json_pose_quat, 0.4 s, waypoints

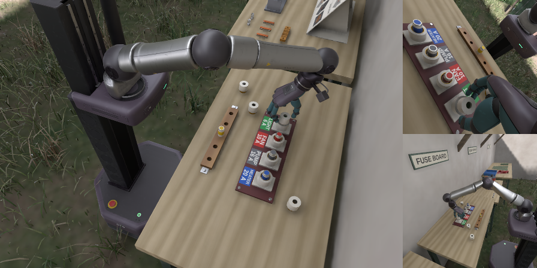R 603 123 70, 19 9 -98, -90 -39 -21, 43, tips 16 18 124, 24 76 125, 6 75 126, -10 40 66, -22 39 60. Base. Camera 584 -614 848, -23 57 -79, 93 37 0
{"arm": {"position": [0.603, 0.123, 0.070], "rotation": [0.090, -0.832, 0.544, -0.057], "gripper": 0.043, "thumb": [0.016, 0.018, 0.124], "index": [0.024, 0.076, 0.125], "middle": [0.006, 0.075, 0.126], "ring": [-0.010, 0.040, 0.066], "little": [-0.022, 0.039, 0.060]}, "base": [0.000, 0.000, 0.000]}

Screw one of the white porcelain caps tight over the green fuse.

{"arm": {"position": [0.604, 0.122, 0.070], "rotation": [0.092, -0.860, 0.500, -0.052], "gripper": 0.044, "thumb": [0.015, 0.017, 0.124], "little": [-0.021, 0.039, 0.060]}}
